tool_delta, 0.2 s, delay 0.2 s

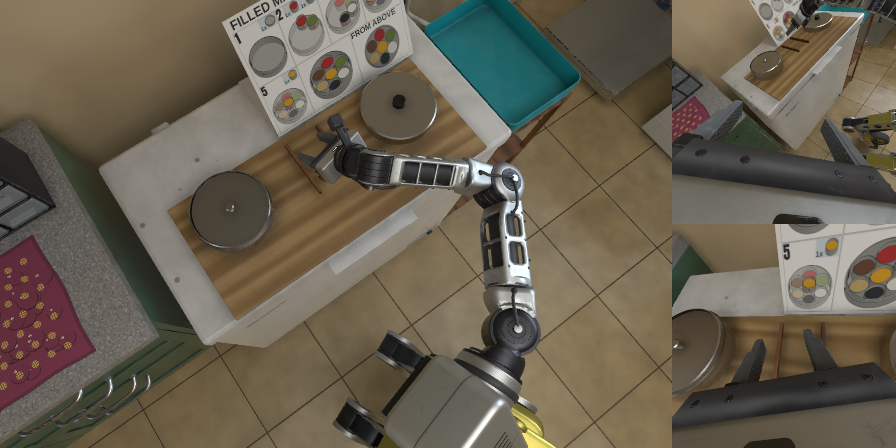R -56 929 445, -59 63 50, 65 0 76, 54. L -181 751 -185, 4 52 85, 85 43 -31, 110. Base. Camera 1888, 0 96 28, 100 0 0

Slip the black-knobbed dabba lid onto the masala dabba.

R484596481492500506500 L500500500 B500500500
